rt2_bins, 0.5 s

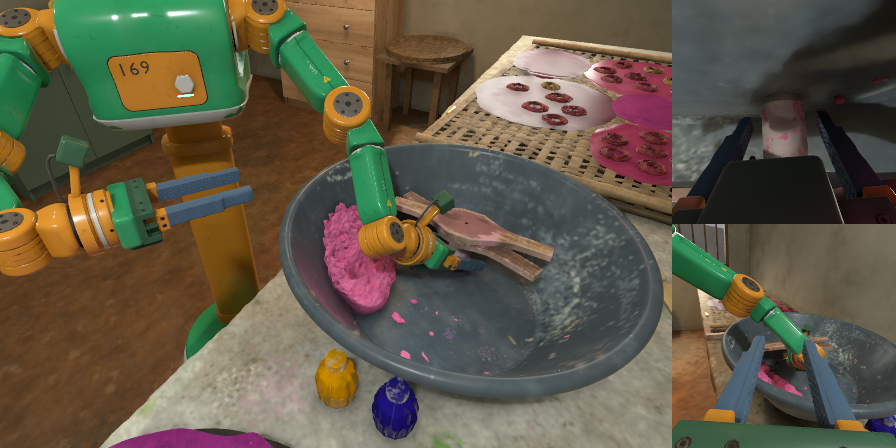R 388 106 264, -29 96 -4, 96 29 2, 40. L 343 472 30, -29 78 -56, -94 -35 -1, 68. Camera 825 144 537, -76 15 -63, 21 98 -2

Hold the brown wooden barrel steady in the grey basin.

0 128 128 128 128 128 128 127 135 108 141 128 128 128 40
